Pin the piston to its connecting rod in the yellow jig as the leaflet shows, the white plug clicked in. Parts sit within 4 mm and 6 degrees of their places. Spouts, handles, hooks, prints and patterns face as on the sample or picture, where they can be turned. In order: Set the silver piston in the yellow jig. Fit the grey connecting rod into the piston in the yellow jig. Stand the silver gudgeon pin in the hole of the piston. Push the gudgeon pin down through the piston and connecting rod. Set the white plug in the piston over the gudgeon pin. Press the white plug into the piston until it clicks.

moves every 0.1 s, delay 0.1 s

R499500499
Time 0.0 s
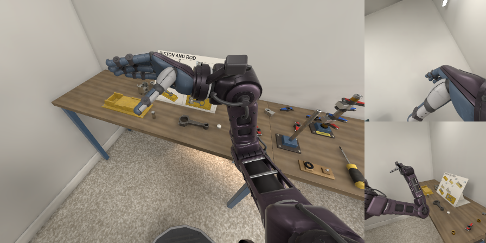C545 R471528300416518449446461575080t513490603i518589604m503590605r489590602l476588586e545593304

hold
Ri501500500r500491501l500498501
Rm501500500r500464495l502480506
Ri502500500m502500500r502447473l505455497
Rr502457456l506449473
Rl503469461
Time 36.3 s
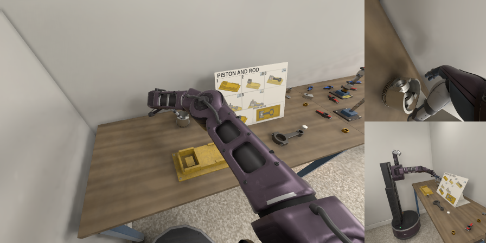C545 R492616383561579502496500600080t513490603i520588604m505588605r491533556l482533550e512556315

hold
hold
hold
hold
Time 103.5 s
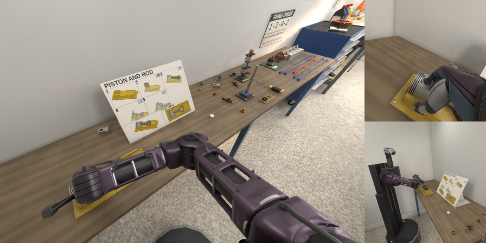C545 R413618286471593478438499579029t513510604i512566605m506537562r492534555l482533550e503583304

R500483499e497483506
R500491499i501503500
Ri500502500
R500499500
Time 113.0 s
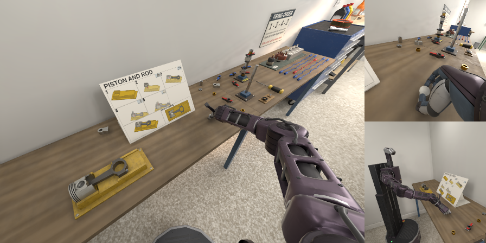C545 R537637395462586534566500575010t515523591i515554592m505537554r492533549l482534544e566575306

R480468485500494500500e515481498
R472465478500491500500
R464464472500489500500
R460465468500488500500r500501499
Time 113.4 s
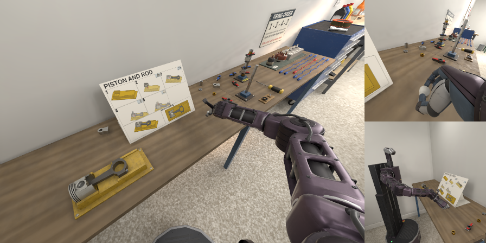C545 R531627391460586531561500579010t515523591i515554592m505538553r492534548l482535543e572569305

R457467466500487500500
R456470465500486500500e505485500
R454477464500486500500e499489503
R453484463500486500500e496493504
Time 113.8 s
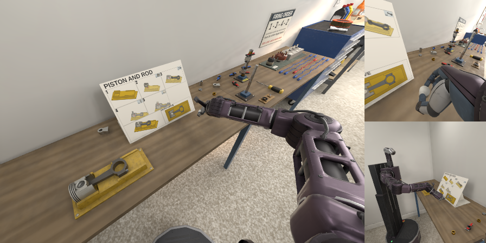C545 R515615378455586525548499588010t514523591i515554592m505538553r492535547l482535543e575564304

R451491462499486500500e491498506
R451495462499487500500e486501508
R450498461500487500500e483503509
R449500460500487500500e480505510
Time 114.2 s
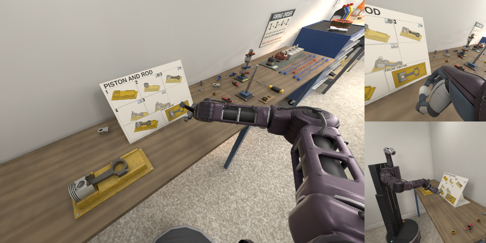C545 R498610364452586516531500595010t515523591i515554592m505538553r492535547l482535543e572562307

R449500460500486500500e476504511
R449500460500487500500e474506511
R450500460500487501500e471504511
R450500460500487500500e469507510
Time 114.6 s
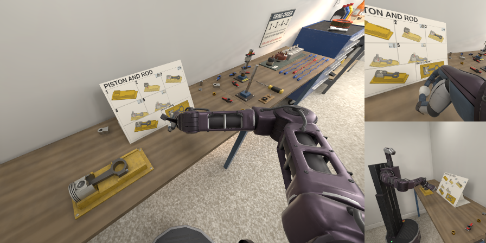C545 R479610349450586508515499599010t514523591i515554592m505538553r492535547l482535543e564564311

R450499461500486500500e465504510
R449499461499486500500e462505509
R449500460499487500500e459504508
R450500460500487500500e457506505
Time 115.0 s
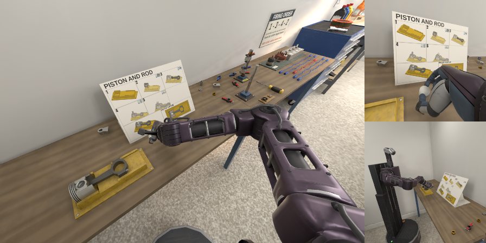C545 R460610334449586499497499600010t515523591i515554592m505538553r492535547l482535543e550566315

R450499460500487500500e456505503
R449499461500487501500e455503501
R449500461500487501500
R450501461500487500500
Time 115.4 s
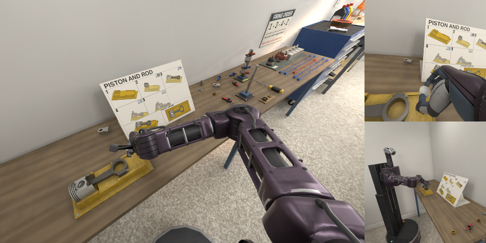C545 R441610319450586490480500598010t515523591i515554592m505538553r492535547l482535543e534568316

R451501460500487500500
R450502460500487500500
R452504462500487501500e459522483
R456506466500488500500e463528479
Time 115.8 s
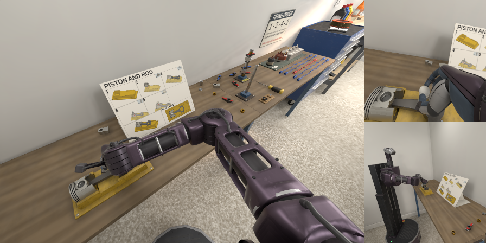C545 R422611304452586482464500593010t514523591i515554592m505538553r492535547l482535543e516570313

R465509473500490500500
R474511480501492500500e479516485
R486511488501495501500e490515489
R494509494500497501500e498515492
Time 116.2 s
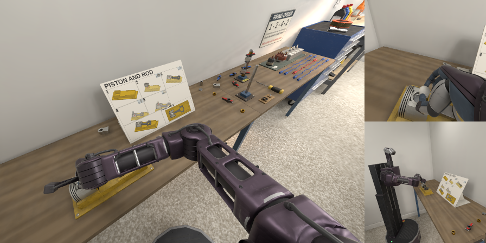C545 R409614293456586475451500587010t514523591i515554592m505538553r492535547l482535543e504578306

Re501510496
hold
R500500500
hold
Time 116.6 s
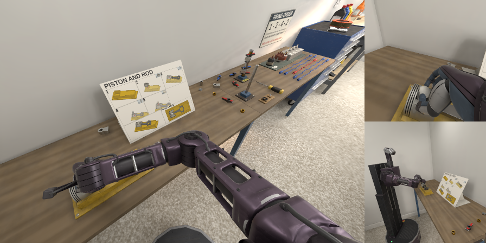C545 R407616292456586474449499586010t514523591i515554592m505538553r492535547l482535543e503582304

hold
hold
hold
R501501500
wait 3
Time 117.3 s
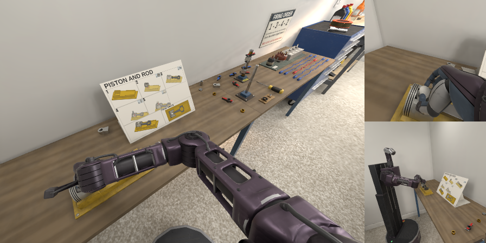C545 R407617292455586474449499586010t514523591i515554592m505538553r492535547l482535543e504583304

R501501499
R501502500
R501504500
R500505500
R500506500
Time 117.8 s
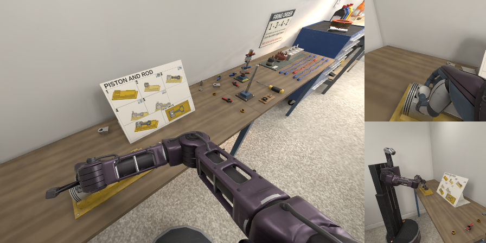C545 R407618292455586474449499586010t514523591i515554592m505538553r492535547l482535543e504583304

R500506500e501508496
R500505500e501511495
R501504500e501511494
R501503500e501508496
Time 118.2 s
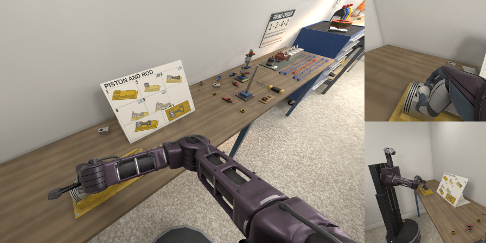C545 R407620292456586474449499586010t515523591i515554592m505538553r492535547l482535543e504586303

hold
hold
hold
Rt499506498i501492496r500501500
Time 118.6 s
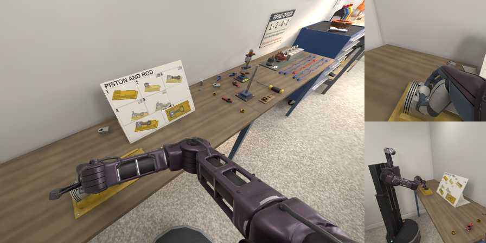C545 R407620293456586474449499586010t515523591i515554592m505538553r492535547l482535543e505588302

Rt500502499i501497499
R501499500t500499500i500501500r500499500
Rt500496501i500503500r500499500
R500497499501500499500t499494500i499505500
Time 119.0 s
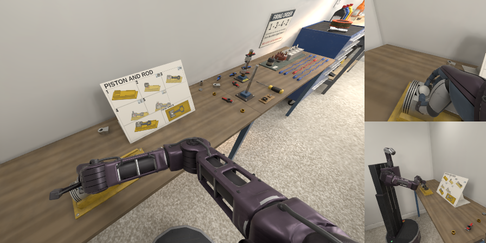C545 R408620293456586474449499586012t515522591i515555593m505538553r492535547l482535543e505588302

R500495498501500498500t498491500i498510499m500499504r500500503l500499503
R501492496501500497500t499495499i499508499m500499506r500499503
R502491494502501496500t499498499i499504499m500499506r500499506l500498505
R504493490502501496500m500500505l500500503
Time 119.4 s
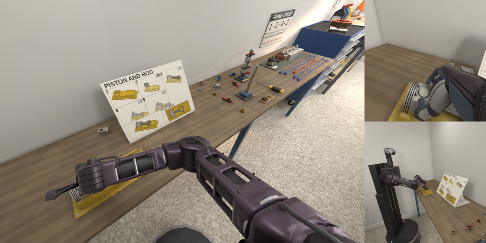C545 R408618292458587475449500586024t514514591i513564592m505537558r492534550l482534545e504586303

R505497487502501496500t500501500l500500502
R505500488m500500502r499500502l501500502
R504501491501500498500l501499502
R502501495m500500501l500500501
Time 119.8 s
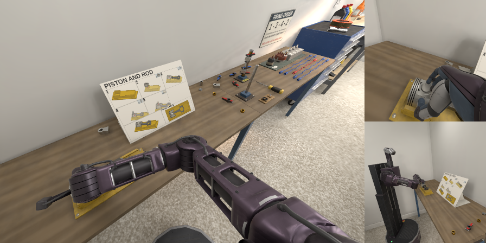C545 R410617288461590478450500587023t514515591i513564591m505537562r492534554l482533549e502585302

Rr500500501l500500501
hold
hold
R500501499
R500503499
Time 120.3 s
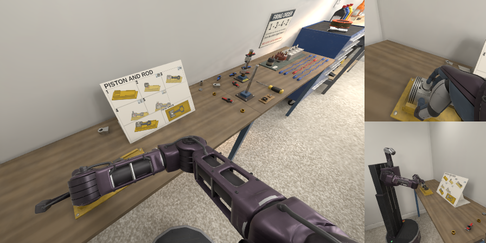C545 R410617287462590478450500587023t514515591i513564591m505537562r491534556l482533550e502585302

R499505499
R499507500
R499508500
R500509500
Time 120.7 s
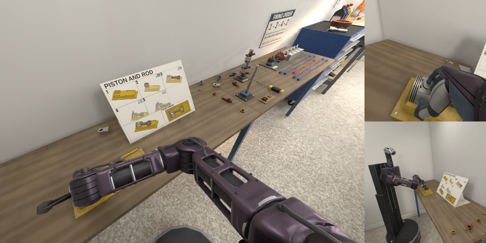C545 R410619287462590478450500587022t514515591i514563591m505537562r491534556l482533550e502586302

R500510499
R501509499
R501508499i499502503
Ri499502504
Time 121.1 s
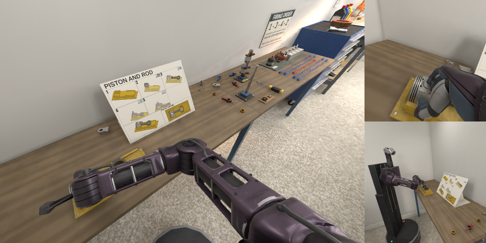C545 R410620288461590479450499587022t514515591i514563589m505537562r491534556l482533550e502587301

Ri499502505
Ri498502505
R500508499i498502505
Ri498502505
hold
R500505499i497503506
R500498499e499495503
R500491499i497504505
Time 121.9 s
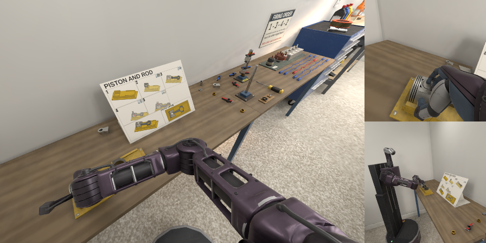C545 R410619288461590479450498587022t514515591i514563591m505537562r491534556l482533550e502587301

R500487499
R499486500
R500491499i500498497
Ri501497496
